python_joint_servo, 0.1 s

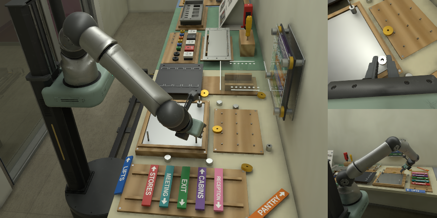R joints 62 57 30 78 15 62 -115, 548 -304 76, 27 58 -77, 91 -42 0, 18. Torso joints 539. Base. Camera 605 -1139 786, -15 79 -59, 99 14 -7
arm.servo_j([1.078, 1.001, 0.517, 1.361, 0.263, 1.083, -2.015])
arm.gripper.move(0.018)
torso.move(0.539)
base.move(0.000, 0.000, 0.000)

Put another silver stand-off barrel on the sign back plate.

arm.servo_j([1.077, 1.004, 0.517, 1.361, 0.263, 1.080, -2.016])
arm.gripper.move(0.000)
